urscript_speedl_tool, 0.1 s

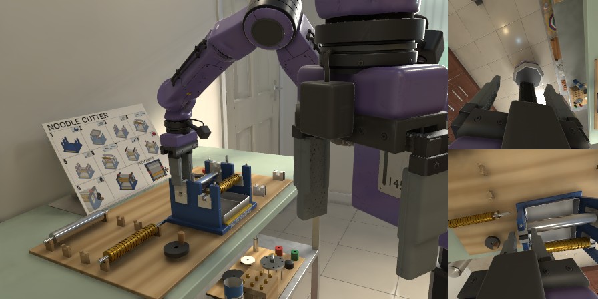R -122 316 910, -1 100 0, 51 0 86, 32. L 98 138 268, 0 100 0, -46 0 89, 94. Base. Camera 456, -1 26 97, 100 4 0

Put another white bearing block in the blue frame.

speedl(in_tool([-0.018, 0.073, -0.163, 0.00, -0.12, 0.00]), a=5) # right
rq_move(169) # right
speedl(in_tool([0.000, 0.000, 0.000, 0.00, 0.00, 0.00]), a=5) # left
rq_move(0) # left
set_base([0.000, 0.000, 0.00])
